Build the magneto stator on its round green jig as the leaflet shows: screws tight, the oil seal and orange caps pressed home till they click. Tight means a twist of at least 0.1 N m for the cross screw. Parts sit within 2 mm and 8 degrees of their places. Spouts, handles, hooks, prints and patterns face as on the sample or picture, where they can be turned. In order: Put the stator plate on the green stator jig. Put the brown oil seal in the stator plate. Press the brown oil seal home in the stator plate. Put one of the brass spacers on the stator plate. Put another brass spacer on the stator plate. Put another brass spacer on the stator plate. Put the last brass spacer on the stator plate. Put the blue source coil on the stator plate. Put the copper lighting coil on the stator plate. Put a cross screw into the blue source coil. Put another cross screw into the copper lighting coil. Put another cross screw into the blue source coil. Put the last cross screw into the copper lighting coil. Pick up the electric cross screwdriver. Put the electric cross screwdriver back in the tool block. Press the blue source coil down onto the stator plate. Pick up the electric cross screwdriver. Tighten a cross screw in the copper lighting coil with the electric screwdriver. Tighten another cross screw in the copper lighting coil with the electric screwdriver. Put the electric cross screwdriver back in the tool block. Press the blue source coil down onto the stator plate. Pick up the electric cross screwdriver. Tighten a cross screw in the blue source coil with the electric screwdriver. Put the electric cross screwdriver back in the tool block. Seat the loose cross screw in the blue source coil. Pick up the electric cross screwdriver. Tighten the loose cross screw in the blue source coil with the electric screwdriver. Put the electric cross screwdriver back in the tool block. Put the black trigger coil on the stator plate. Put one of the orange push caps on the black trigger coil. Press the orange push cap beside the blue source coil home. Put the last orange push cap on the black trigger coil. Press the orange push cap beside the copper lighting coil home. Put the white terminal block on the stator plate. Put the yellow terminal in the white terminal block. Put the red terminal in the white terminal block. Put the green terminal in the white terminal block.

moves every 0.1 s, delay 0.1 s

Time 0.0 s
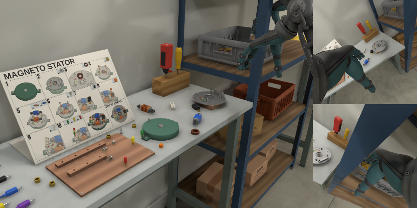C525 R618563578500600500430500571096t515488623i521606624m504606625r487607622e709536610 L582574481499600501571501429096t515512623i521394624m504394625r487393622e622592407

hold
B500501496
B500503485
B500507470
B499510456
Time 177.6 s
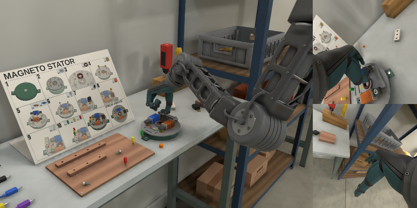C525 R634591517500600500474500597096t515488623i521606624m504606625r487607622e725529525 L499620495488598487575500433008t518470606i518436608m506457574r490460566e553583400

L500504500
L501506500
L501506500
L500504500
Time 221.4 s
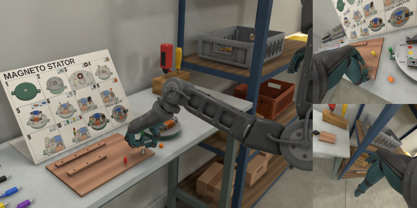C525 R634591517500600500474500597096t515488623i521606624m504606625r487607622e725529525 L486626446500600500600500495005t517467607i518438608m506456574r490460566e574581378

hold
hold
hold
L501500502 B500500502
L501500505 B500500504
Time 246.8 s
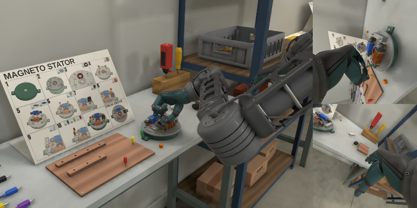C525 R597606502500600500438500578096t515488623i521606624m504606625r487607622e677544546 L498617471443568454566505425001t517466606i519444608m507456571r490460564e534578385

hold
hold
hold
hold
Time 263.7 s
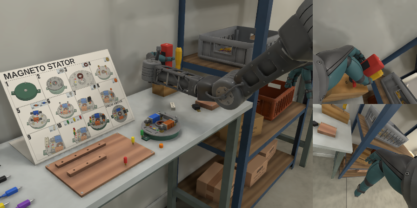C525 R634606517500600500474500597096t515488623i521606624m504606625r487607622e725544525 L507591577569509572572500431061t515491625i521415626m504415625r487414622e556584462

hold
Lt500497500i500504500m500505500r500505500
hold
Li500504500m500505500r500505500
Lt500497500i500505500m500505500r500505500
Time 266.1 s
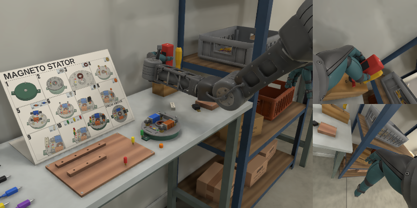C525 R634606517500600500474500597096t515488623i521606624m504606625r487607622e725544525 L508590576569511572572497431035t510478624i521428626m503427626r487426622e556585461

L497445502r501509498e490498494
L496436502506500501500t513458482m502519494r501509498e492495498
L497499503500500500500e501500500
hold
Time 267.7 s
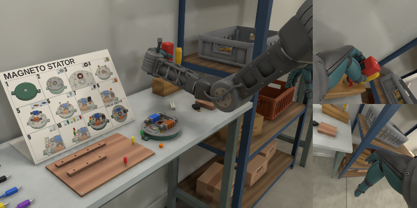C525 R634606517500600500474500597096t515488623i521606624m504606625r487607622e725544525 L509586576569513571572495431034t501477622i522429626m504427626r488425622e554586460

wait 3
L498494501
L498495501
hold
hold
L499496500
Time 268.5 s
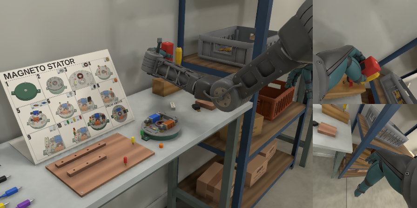C525 R634606517500600500474500597096t515488623i521606624m504606625r487607622e725544525 L508585577569512571572495431034t501477622i522429626m504427626r488425622e554586460

hold
hold
hold
L499498501t514456481i497528490
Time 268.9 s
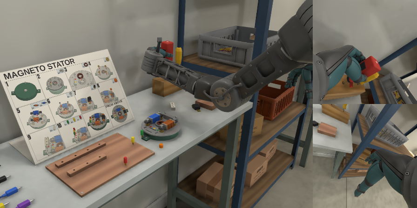C525 R634606517500600500474500597096t515488623i521606624m504606625r487607622e725544525 L508584577569512571572496431035t502478623i523429626m505427626r488425622e554586460

L500498500
L500496500
L500495500t513456482
L499494500
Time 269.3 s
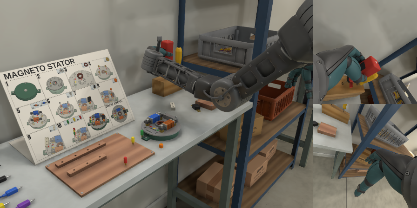C525 R634606517500600500474500597096t515488623i521606624m504606625r487607622e725544525 L508583577569512571572496431035t501478622i520429626m504427626r488425622e554586460

L499494500
hold
hold
hold
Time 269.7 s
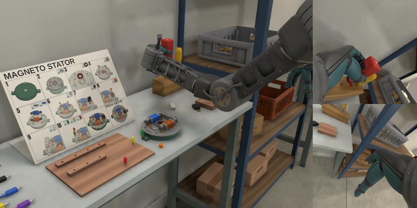C525 R634606517500600500474500597096t515488623i521606624m504606625r487607622e725544525 L508582577569512571572496431035t501478622i520429626m504427626r488425622e554585460

L499496500
L499492500
L500488500
L500486500
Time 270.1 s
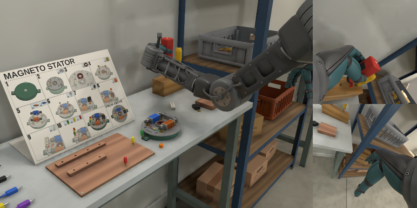C525 R634606517500600500474500597096t515488623i521606624m504606625r487607622e725544525 L508579577569512571572496431035t501478622i520429626m504427626r488425622e553585460

L500485500
L499483501
L499483501
L500483500
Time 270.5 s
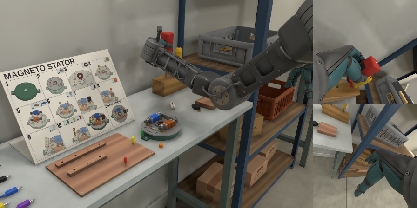C525 R634606517500600500474500597096t515488623i521606624m504606625r487607622e725544525 L508572577569512571572496431035t501478622i520429626m504427626r488425622e552584460

L500486500
L500489500
hold
L499497500
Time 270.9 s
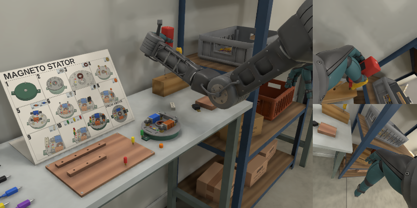C525 R634606517500600500474500597096t515488623i521606624m504606625r487607622e725544525 L508568577569512571572496431035t501478622i520429626m504427626r488425622e552584460

Lt513457482
hold
hold
hold
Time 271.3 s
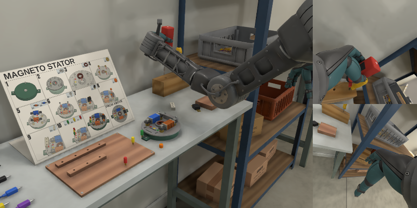C525 R634606517500600500474500597096t515488623i521606624m504606625r487607622e725544525 L508568577569512571572496431034t499478622i520430626m504427626r488425622e552584460

L500488498
L499477493
L497478478500501500500t516456482i500526491
L495487462500502499500
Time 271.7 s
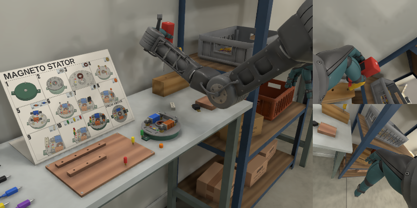C525 R634606517500600500474500597096t515488623i521606624m504606625r487607622e725544525 L508561573570512571572496430034t499478622i520430626m504427626r488425622e551584458

L494495451499502499500
L494498449499503499500
L494499449500503499500
L494499449500503499500
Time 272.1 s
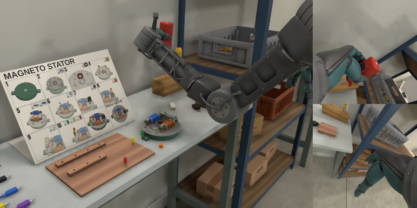C525 R634606517500600500474500597096t515488623i521606624m504606625r487607622e725544525 L505560551572512568569494428034t499478622i521430626m504427626r488425622e549591445

L494500448500503499500
L493500448500503499500
L493500448500503499500
L494499448500503499500t516456482r499505499
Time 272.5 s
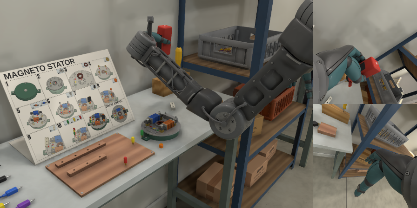C525 R634606517500600500474500597096t515488623i521606624m504606625r487607622e725544525 L503560529574511566567493426034t499478622i521430626m504427626r488425622e549596432

L494500448499503499500e501505476
L493500448499503499500
L493503450500503499500
L494508454500503499500
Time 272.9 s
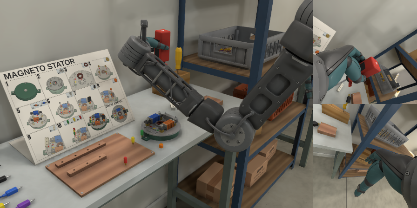C525 R634606517500600500474500597096t515488623i521606624m504606625r487607622e725544525 L501560507577511563564492423034t499478622i521430626m504427626r487424622e550598422

L496517464500503499500
L497525476
L498527488
L499523496
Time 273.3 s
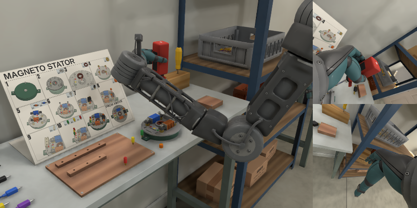C525 R634606517500600500474500597096t515488623i521606624m504606625r487607622e725544525 L499569495579511561562491422034t499478622i521430626m504427626r487424622e553600416

L500513499
L500505500
hold
Lt517456482m500515495
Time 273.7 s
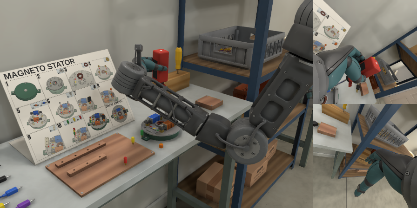C525 R634606517500600500474500597096t515488623i521606624m504606625r487607622e725544525 L500573495579511561562492422034t499478622i521430626m504427626r487424622e555600415

hold
hold
L499499500
L499498501
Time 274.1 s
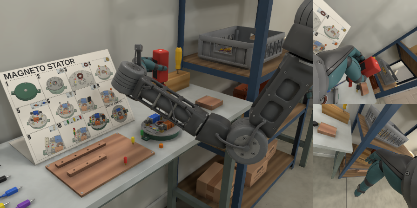C525 R634606517500600500474500597096t515488623i521606624m504606625r487607622e725544525 L499573495579511561562491422034t500478622i521430626m504427626r487425622e555600415

hold
hold
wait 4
L499501499
L498502499500500499500
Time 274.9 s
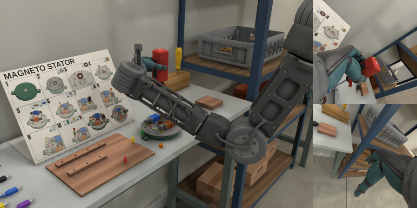C525 R634606517500600500474500597096t515488623i521606624m504606625r487607622e725544525 L499573495579511561562492422034t500478622i521430626m504427626r487425622e554600415

L499503499
L500502500
L500503500
L499503500
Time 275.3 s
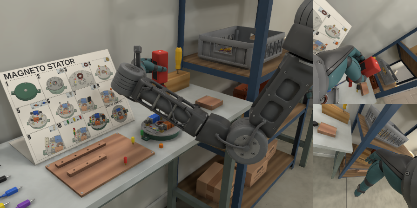C525 R634606517500600500474500597096t515488623i521606624m504606625r487607622e725544525 L499574495579510561562491422034t500478622i521430626m504427626r487425622e555600415

L499503500
L500502500
L500501500
Lt516455481m500515495r500504500
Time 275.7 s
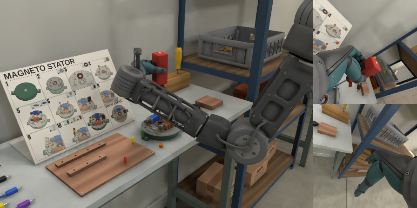C525 R634606517500600500474500597096t515488623i521606624m504606625r487607622e725544525 L499575495579510561562491422034t500478622i521430626m504427626r487425622e555601415

hold
hold
hold
hold
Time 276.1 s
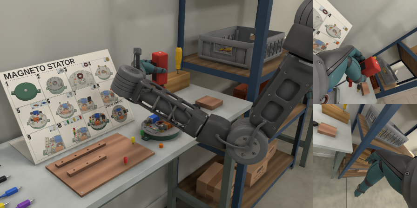C525 R634606517500600500474500597096t515488623i521606624m504606625r487607622e725544525 L499575495579510561562491422034t500478622i521430626m504427626r487425622e555601415

hold
hold
hold
hold
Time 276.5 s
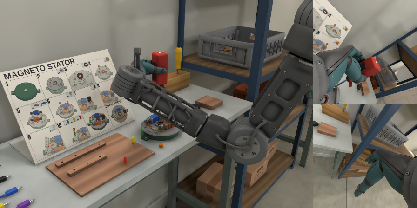C525 R634606517500600500474500597096t515488623i521606624m504606625r487607622e725544525 L499575495579510561562491422034t501478622i521430626m504427626r487425622e555601415

hold
hold
hold
hold
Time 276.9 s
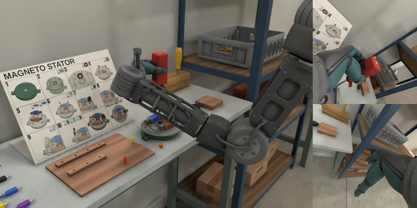C525 R634606517500600500474500597096t515488623i521606624m504606625r487607622e725544525 L499575495579510561562491422034t501478622i521430626m504427626r487425622e555601415

hold
hold
hold
hold
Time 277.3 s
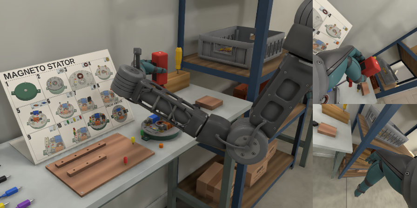C525 R634606517500600500474500597096t515488623i521606624m504606625r487607622e725544525 L499575495579510561562491422034t501478622i521430626m504427626r487425622e555601415

hold
Lt515455481r500505500
hold
hold
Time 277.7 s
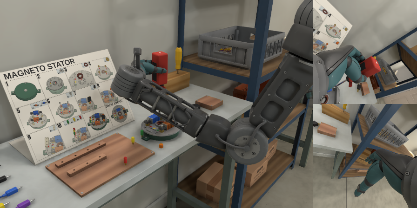C525 R634606517500600500474500597096t515488623i521606624m504606625r487607622e725544525 L499575495579510561562491422034t500478622i521430626m504427626r487425623e555601415

Lr500506499
hold
hold
hold
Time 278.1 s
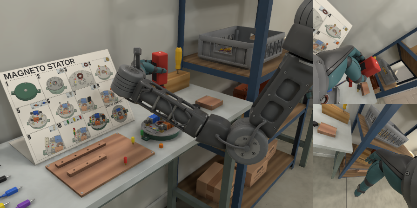C525 R634606517500600500474500597096t515488623i521606624m504606625r487607622e725544525 L499575495579510561562491422034t500478622i521430626m504427626r487425623e555601415

hold
hold
hold
hold
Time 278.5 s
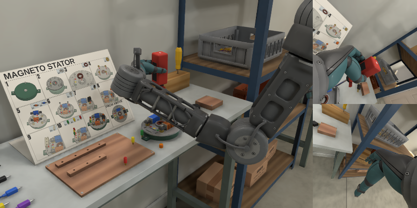C525 R634606517500600500474500597096t515488623i521606624m504606625r487607622e725544525 L499575495579510561562491422034t500478622i521430626m504427626r487425623e555601415

hold
hold
L500502500
L500503500
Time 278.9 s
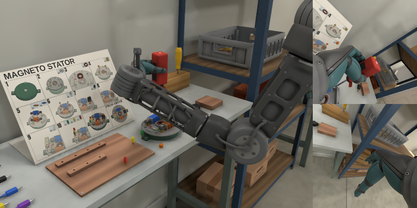C525 R634606517500600500474500597096t515488623i521606624m504606625r487607622e725544525 L499575495579510561562491422034t501478622i521430626m504427626r487425623e555601415

Lt514456481i499526491
L501504500
hold
hold
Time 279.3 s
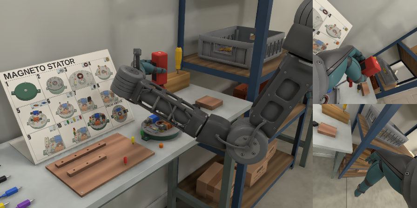C525 R634606517500600500474500597096t515488623i521606624m504606625r487607622e725544525 L499576495579510561562492422034t501478622i522430626m504427626r487425622e555601415

hold
hold
hold
Lt512455481i499525492
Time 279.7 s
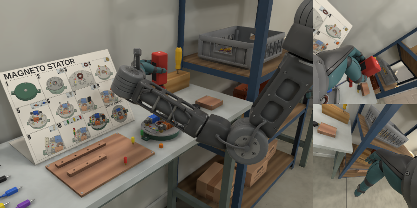C525 R634606517500600500474500597096t515488623i521606624m504606625r487607622e725544525 L499575495579510561562492422034t502478622i522430626m504428626r488425622e555601415

hold
hold
hold
Li497523492r499505500
